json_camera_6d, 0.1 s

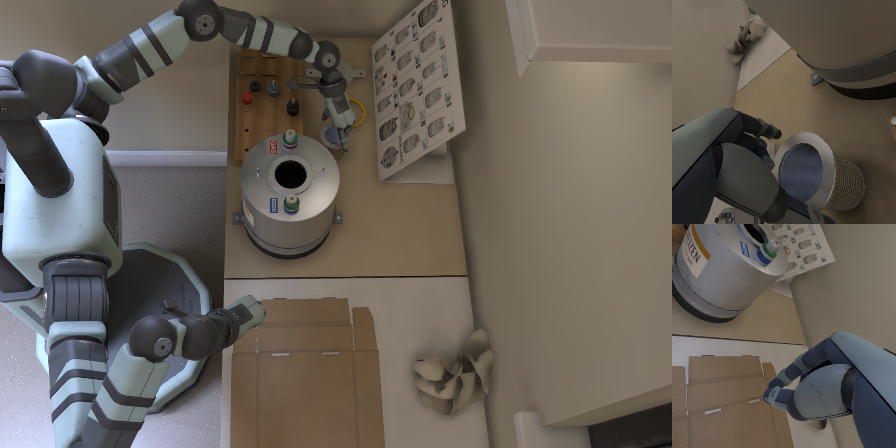R -169 178 1237, -9 40 91, 73 -60 33, 0, tips 13 37 104, 14 46 105, 5 37 57, -8 35 50. L -2 -221 1639, -10 40 91, -52 -80 30, 60, tips 13 10 103, 13 -89 104, 5 -37 62, -8 -33 56. Base. Camera 2264, 9 -40 -91
{"right": {"position": [-0.169, 0.178, 1.237], "rotation": [-0.675, -0.698, 0.239, 0.733, -0.596, 0.329], "gripper": 0.000, "thumb": [0.013, 0.037, 0.104], "index": [0.014, 0.046, 0.105], "middle": [0.005, 0.037, 0.057], "ring": [-0.008, 0.035, 0.050]}, "left": {"position": [-0.002, -0.221, 1.639], "rotation": [-0.850, 0.442, -0.286, -0.517, -0.803, 0.297], "gripper": 0.060, "thumb": [0.013, 0.010, 0.103], "index": [0.013, -0.089, 0.104], "middle": [0.005, -0.037, 0.062], "ring": [-0.008, -0.033, 0.056]}, "base": [0.000, 0.000, 0.000]}

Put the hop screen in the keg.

{"right": {"position": [-0.169, 0.178, 1.237], "rotation": [-0.675, -0.698, 0.240, 0.733, -0.595, 0.330], "gripper": 0.000, "thumb": [0.013, 0.039, 0.103], "index": [0.014, 0.044, 0.104], "middle": [0.005, 0.037, 0.057], "ring": [-0.008, 0.035, 0.050]}, "left": {"position": [0.000, -0.218, 1.647], "rotation": [-0.850, 0.442, -0.286, -0.517, -0.803, 0.297], "gripper": 0.060, "thumb": [0.013, 0.010, 0.103], "index": [0.013, -0.089, 0.104], "middle": [0.005, -0.037, 0.062], "ring": [-0.008, -0.033, 0.055]}, "base": [0.000, 0.000, 0.000]}
